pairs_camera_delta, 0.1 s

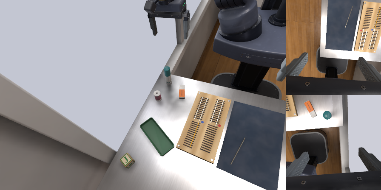R 98 -227 572, 23 54 81, -86 -27 43, 110. L 342 -27 299, 23 54 81, -86 -27 43, 110. Camera 556, -23 -54 -81

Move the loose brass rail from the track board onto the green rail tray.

R: position x=+0 y=+0 z=+0 grip=-13 | L: position x=+0 y=-1 z=+0
